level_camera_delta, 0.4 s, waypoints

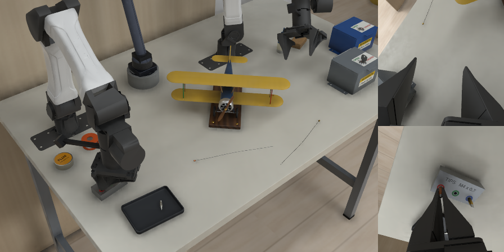R -207 828 725, 1 100 -1, 16 1 99, 5. L 328 757 1185, 1 68 -74, -83 42 37, 75. Camera 1665, 0 66 75, 100 0 0

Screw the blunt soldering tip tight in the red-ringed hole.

R500500498500594499499
